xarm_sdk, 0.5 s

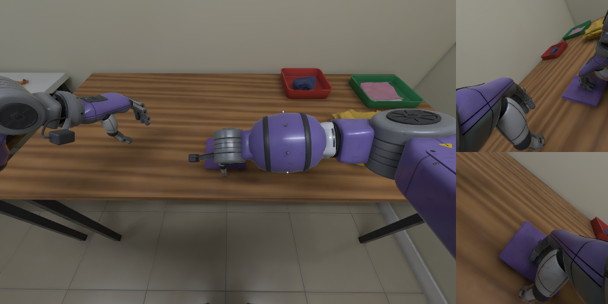R 499 13 18, -7 0 -100, 100 2 -7, 50, tips 15 14 124, 21 79 125, 4 80 125, -13 80 122. L 503 240 177, 19 -12 -97, -84 49 -23, 49, tips 15 -15 124, 21 -79 125, 3 -80 126, -13 -80 122. Base. Head 0 52. Camera 168 0 505, 62 0 -78, 0 -100 0
right.set_servo_cartesian([498.6, 13.2, 18.0, -176.2, 0.1, 91.4])
right.set_gripper_position(443)
right.move_thumb(14.9, 14.4, 124.4)
right.move_index(21.0, 79.3, 125.0)
right.move_middle(3.9, 79.7, 125.0)
right.move_ring(-12.7, 79.6, 121.6)
left.set_servo_cartesian([502.6, 240.3, 177.2, -167.0, -0.1, -120.2])
left.set_gripper_position(437)
left.move_thumb(14.5, -15.0, 124.3)
left.move_index(20.9, -79.0, 125.4)
left.move_middle(3.5, -79.6, 125.7)
left.move_ring(-12.8, -79.8, 121.8)
base.move(0.0, 0.0, 0.0)
head.move(0.0, 51.7)

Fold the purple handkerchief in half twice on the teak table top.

right.set_servo_cartesian([459.2, 9.9, 16.2, -175.8, 0.0, 90.6])
right.set_gripper_position(442)
right.move_thumb(14.7, 14.3, 124.3)
right.move_index(21.0, 79.3, 126.0)
right.move_middle(3.9, 79.1, 125.2)
right.move_ring(-12.7, 79.8, 121.7)
left.set_gripper_position(438)
left.move_thumb(14.6, -14.8, 124.3)
left.move_index(20.9, -78.7, 125.4)
left.move_middle(3.5, -79.1, 125.6)
base.move(0.0, -0.2, 0.0)
head.move(-0.1, 51.7)
